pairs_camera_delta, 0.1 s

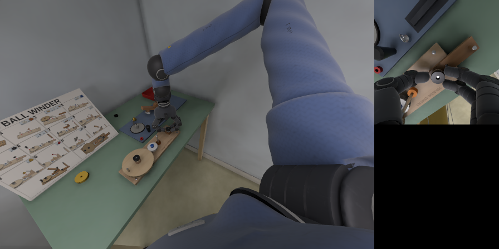R -112 32 729, 0 72 70, 97 -16 17, 28, tips 0 -26 159, 15 24 160, -15 24 160. Base. Camera 577, 0 -71 -70

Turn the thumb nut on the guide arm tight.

position x=+1 y=+0 z=-1 rotation rx=+0.2 ry=-17.1 rz=-16.9 thumb thumb_x=+0 thumb_y=+0 thumb_z=+0 index index_x=+0 index_y=+0 index_z=+0 middle middle_x=+0 middle_y=+0 middle_z=+0 | base forward=+0 left=+0 turn_left=+0.0
